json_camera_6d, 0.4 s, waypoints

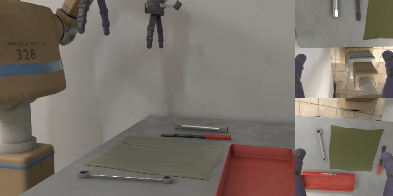R -131 -173 875, 0 99 14, 28 -14 95, 126, tips 0 -74 146, 0 74 147. L 28 -180 1173, 0 99 15, -28 14 -95, 126, tips 0 75 146, 0 -74 147. Base. Camera 286, 0 -99 -15
{"right": {"position": [-0.131, -0.173, 0.875], "rotation": [-0.959, -0.041, 0.280, 0.283, -0.139, 0.949], "gripper": 0.126, "thumb": [0.000, -0.074, 0.146], "index": [0.000, 0.074, 0.147]}, "left": {"position": [0.028, -0.180, 1.173], "rotation": [0.959, 0.041, -0.282, -0.285, 0.140, -0.948], "gripper": 0.126, "thumb": [0.000, 0.075, 0.146], "index": [0.000, -0.074, 0.147]}, "base": [0.000, 0.000, 0.000]}

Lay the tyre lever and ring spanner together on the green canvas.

{"right": {"position": [-0.131, -0.173, 0.874], "rotation": [-0.959, -0.042, 0.280, 0.283, -0.140, 0.949], "gripper": 0.126, "thumb": [0.000, -0.074, 0.146], "index": [0.000, 0.074, 0.147]}, "left": {"position": [0.028, -0.180, 1.172], "rotation": [0.959, 0.043, -0.281, -0.284, 0.141, -0.948], "gripper": 0.126, "thumb": [0.000, 0.075, 0.146], "index": [0.000, -0.074, 0.147]}, "base": [0.077, -0.036, -0.006]}
